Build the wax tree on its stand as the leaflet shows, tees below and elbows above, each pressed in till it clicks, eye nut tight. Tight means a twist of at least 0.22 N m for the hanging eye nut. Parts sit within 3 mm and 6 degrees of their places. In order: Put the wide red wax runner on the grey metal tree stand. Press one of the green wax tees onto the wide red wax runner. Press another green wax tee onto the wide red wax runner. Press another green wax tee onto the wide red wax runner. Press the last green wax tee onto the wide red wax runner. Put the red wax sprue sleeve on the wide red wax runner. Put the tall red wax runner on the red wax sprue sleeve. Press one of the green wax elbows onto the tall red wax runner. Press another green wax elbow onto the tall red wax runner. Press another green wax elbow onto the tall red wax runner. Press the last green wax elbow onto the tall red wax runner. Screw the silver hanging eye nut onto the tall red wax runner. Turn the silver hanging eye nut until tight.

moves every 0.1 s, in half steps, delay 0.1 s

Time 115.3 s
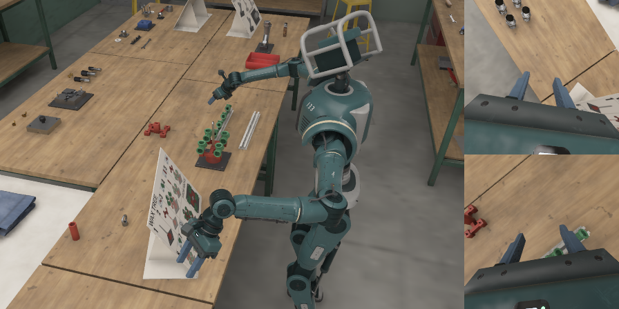C536 R480789761452577542566500575070e580730736 L470741448454585473449500586047e568708475

B497521469
B497523464
B496526460
B496529456
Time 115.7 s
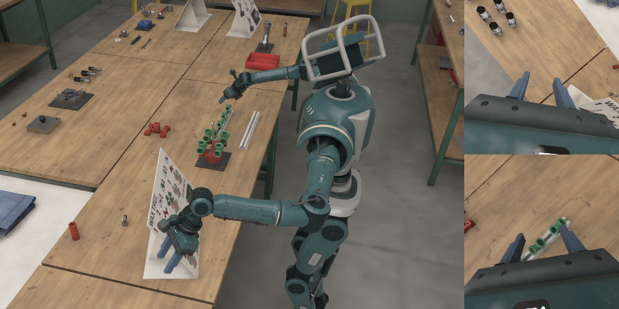C536 R497789763457577547574500567070e591730729 L453741453452585478459500591047e555709470

B496531453
B496533449
B495534447
B495536445
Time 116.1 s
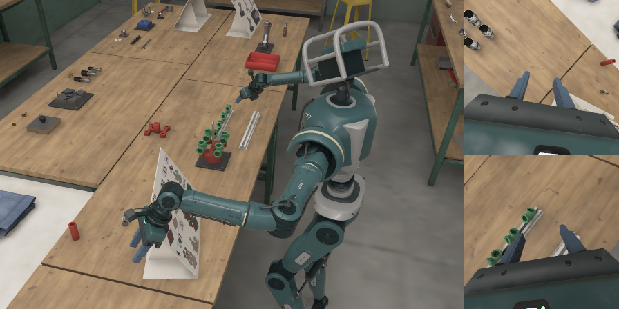C536 R521789763464577553583500555070e608730716 L431741463449585486473500596047e536709465

B495537443
B496538441
B496539441
B495539441
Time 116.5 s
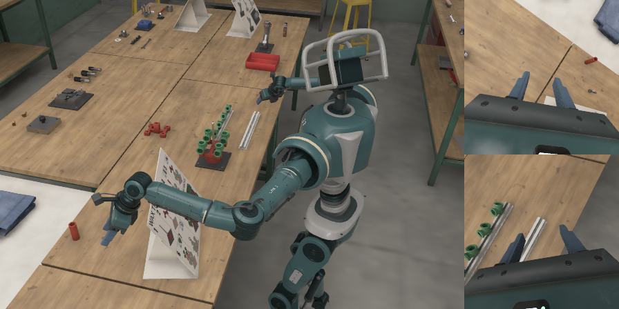C536 R548789759474577559592500540070e626730697 L407741479447585495490500600047e511709462

B495538441
B495538442
B495537444
B495536445
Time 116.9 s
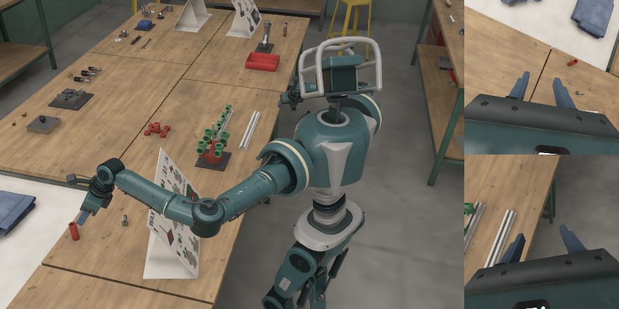C536 R576789749485577562597500523070e641730674 L386741499447585504508500600047e485709465

B496534447
B496533450
B496530454
B496528457
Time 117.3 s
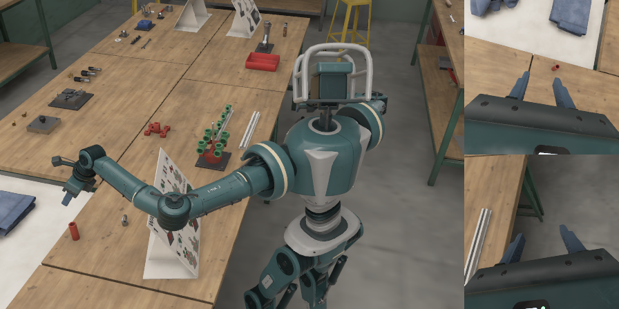C536 R597789737495577564600500507070e651730652 L371741520449585513524500597047e462709470

B496525461
B496523465
B497520470
B498516475
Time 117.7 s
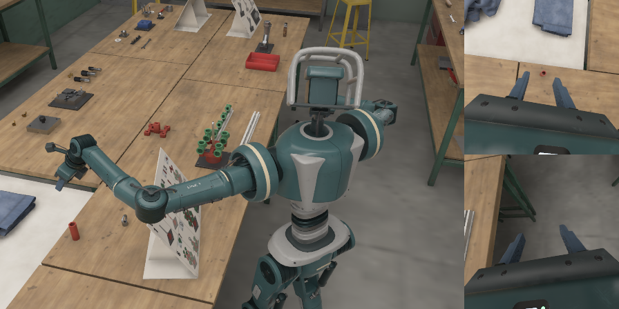C536 R611789727502577564600500497070e655730634 L363741535450585518534500594047e447709477

B498513480
B498509485
B499506491
B500503496
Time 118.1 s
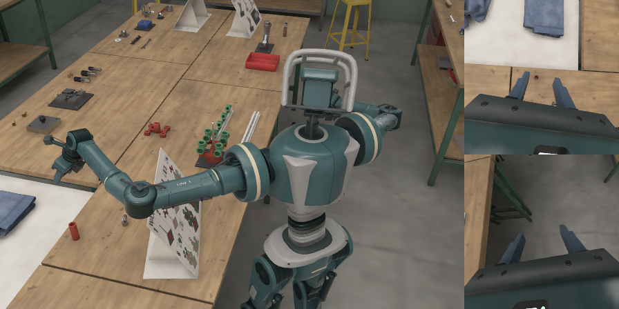C536 R619789720506577564599500490070e657730625 L359741545452585521540500591047e438709481

hold
hold
hold
hold
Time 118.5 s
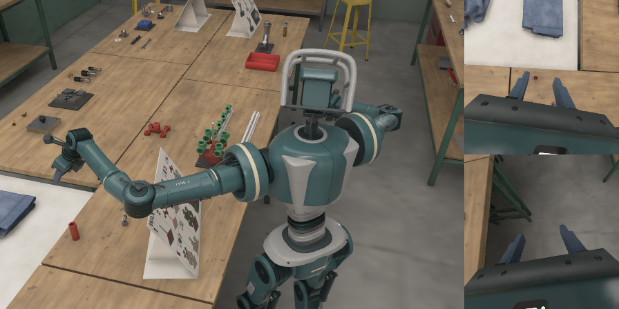C536 R619789720507577564599500490070e657730624 L358741546452585522541500591047e437709482

hold
L500524500
L497550500
L494584501
L494608501
